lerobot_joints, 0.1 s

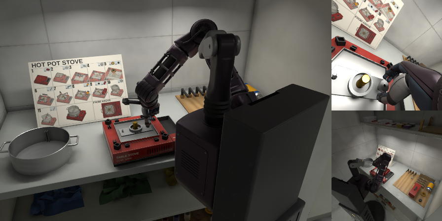R joints 137 10 -134 120 92 -69 137, 444 -58 92, -1 0 -100, 76 -65 0, 34, tips 12 15 105, 20 62 105, 5 62 105, -8 34 55, -18 33 48. Torso joints 537. Base. Camera -339 466 643, 69 -55 -47, -62 -79 1
{"j1.pos": 137.0, "j2.pos": 9.6, "j3.pos": -133.6, "j4.pos": 120.5, "j5.pos": 91.9, "j6.pos": -69.3, "j7.pos": 136.6, "grip.pos": 43, "thumb_x.pos": 12.3, "thumb_y.pos": 15.4, "thumb_z.pos": 104.5, "index_x.pos": 20.2, "index_y.pos": 62.4, "index_z.pos": 105.3, "middle_x.pos": 5.0, "middle_y.pos": 62.4, "middle_z.pos": 104.8, "ring_x.pos": -8.2, "ring_y.pos": 34.3, "ring_z.pos": 54.6, "little_x.pos": -18.2, "little_y.pos": 33.3, "little_z.pos": 48.0, "t1.pos": 537.3, "forward.pos": 0.0, "left.pos": 0.0, "turn_left.pos": 0.0}

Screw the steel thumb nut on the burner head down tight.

{"j1.pos": 134.7, "j2.pos": 21.8, "j3.pos": -131.0, "j4.pos": 128.7, "j5.pos": 73.6, "j6.pos": -62.9, "j7.pos": 118.3, "grip.pos": 43, "thumb_x.pos": 12.7, "thumb_y.pos": 15.5, "thumb_z.pos": 104.6, "index_x.pos": 20.3, "index_y.pos": 62.7, "index_z.pos": 105.3, "middle_x.pos": 5.0, "middle_y.pos": 62.6, "middle_z.pos": 104.7, "ring_x.pos": -8.2, "ring_y.pos": 33.8, "ring_z.pos": 55.1, "little_x.pos": -18.1, "little_y.pos": 33.3, "little_z.pos": 48.7, "t1.pos": 537.2, "forward.pos": 0.1, "left.pos": -0.2, "turn_left.pos": 0.0}
